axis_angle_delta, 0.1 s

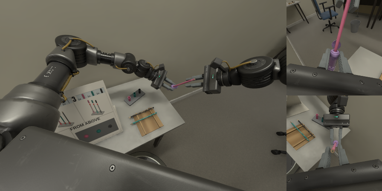R 501 -112 227, 31 69 -65, 89 4 46, 20. L 547 -52 137, 0 -89 -45, -92 18 -36, 23. Base. Head 14 52. Camera 123 18 550, 60 15 -78, 25 -97 0

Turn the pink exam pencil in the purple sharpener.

right position: -0.4 0.4 0.9; rotation: -0.89 -0.03 -0.45 14.2
left position: 0.0 0.1 0.0; gripper: 0.0
base: 0.0 0.0 0.0
